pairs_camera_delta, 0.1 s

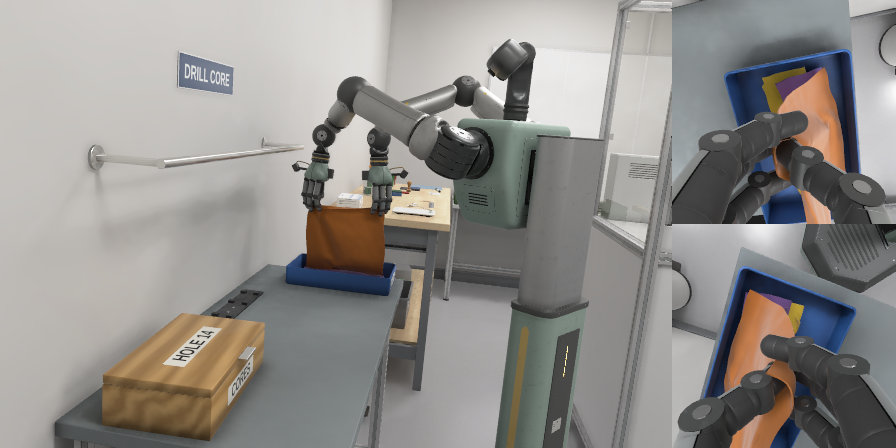R 143 -46 1939, 2 99 15, 24 14 -96, 0, tips 0 -5 144, 23 -6 144, 0 10 150, -23 -5 144. L -75 -60 1961, -15 98 15, 44 -7 90, 0, tips 0 3 144, 23 6 143, 0 -13 150, -23 3 144. Base. Camera 534, 7 -98 -17

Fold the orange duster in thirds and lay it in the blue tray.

R: position x=+2 y=-9 z=+5 rotation rx=+0.0 ry=+0.0 rz=-0.1 thumb thumb_x=+0 thumb_y=+11 thumb_z=-6 index index_x=+0 index_y=+0 index_z=+0 middle middle_x=+0 middle_y=-15 middle_z=-6 ring ring_x=+0 ring_y=-1 ring_z=+0 | L: position x=+1 y=-8 z=+6 rotation rx=+0.5 ry=+0.0 rz=+0.0 thumb thumb_x=+0 thumb_y=-11 thumb_z=-6 index index_x=+0 index_y=+0 index_z=+0 middle middle_x=+0 middle_y=+16 middle_z=-7 ring ring_x=+0 ring_y=+0 ring_z=-1 | base forward=+0 left=+0 turn_left=+0.0
